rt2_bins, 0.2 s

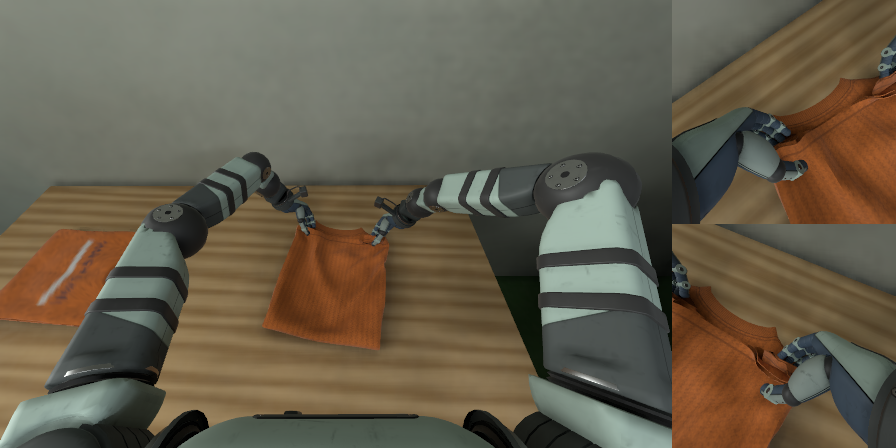R 548 -116 47, -36 50 -79, 86 -15 -49, 39, tips 13 14 104, 18 65 105, 3 66 105, -11 66 102. L 587 80 46, -52 -38 -77, -85 18 49, 40, tips 13 -13 104, 17 -66 106, 3 -65 105, -10 -66 102. Base. Head 0 52. Camera 131 0 654, 61 0 -79, 0 -100 0

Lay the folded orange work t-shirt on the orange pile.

0 133 127 129 126 120 128 130 128 128 128 128 128 128 128 128 128 128 128 128 132 127 129 127 120 128 131 128 128 128 128 128 128 128 128 128 128 128 128 128 128 128 128 128
